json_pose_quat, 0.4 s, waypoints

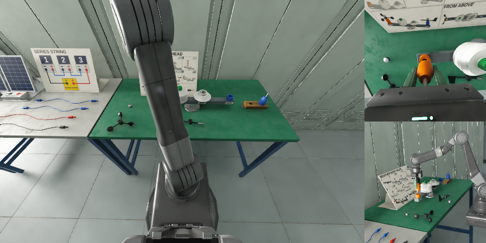R 541 170 159, 0 0 -100, -2 -100 0, 39. Base. Head 0 50. Camera -91 1 588, 64 0 -77, 0 -100 0
{"arm": {"position": [0.541, 0.170, 0.159], "rotation": [0.000, 1.000, -0.008, -0.001], "gripper": 0.039}, "base": [0.000, 0.000, 0.000], "head": [0.000, 0.871]}

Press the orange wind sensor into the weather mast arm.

{"arm": {"position": [0.542, 0.170, 0.153], "rotation": [-0.001, 1.000, -0.008, -0.001], "gripper": 0.000}}
